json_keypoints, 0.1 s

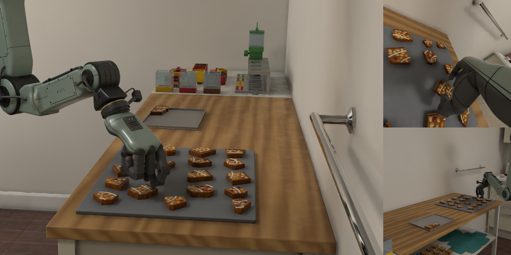R 419 -384 37, 0 0 -100, 59 -81 0, 29, tips 22 23 129, 22 90 131, 8 52 89, -13 48 79. Base. Camera 331 -1643 513, 15 95 -26, 99 -15 1
{"arm": {"points": [418.5, -383.9, 156.5, 404.1, -364.1, 36.5, 433.2, -403.7, 36.5], "thumb": [21.5, 22.8, 129.1], "index": [21.7, 89.9, 130.9], "middle": [8.1, 52.3, 89.1], "ring": [-13.2, 48.1, 79.2]}, "base": [0.0, 0.0, 0.000]}

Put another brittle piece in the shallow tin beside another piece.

{"arm": {"points": [419.2, -385.2, 151.4, 404.8, -365.5, 31.4, 433.9, -404.9, 31.4], "thumb": [21.4, 22.6, 129.1], "index": [21.7, 90.0, 130.8], "middle": [8.1, 52.8, 88.5], "ring": [-13.3, 48.1, 79.3]}}
